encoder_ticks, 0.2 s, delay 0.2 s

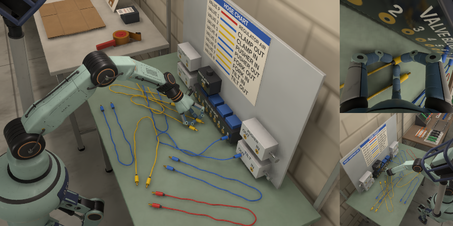R joints -33 45 78 116 -36 -26, 629 287 10, 61 -15 -78, 18 -93 32, 22, tips 0 -19 132, 17 9 133, -16 10 133. Torso joints 220. Base. Camera 485 -798 1105, 1 72 -70, 100 -2 0
1676,2560,2937,3373,1640,1753,22,0,-19,132,17,9,133,-16,10,133,220,0,0,2048

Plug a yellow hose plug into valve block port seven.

1675,2560,2937,3371,1638,1753,21,0,-18,133,15,8,133,-15,9,133,220,0,0,2048
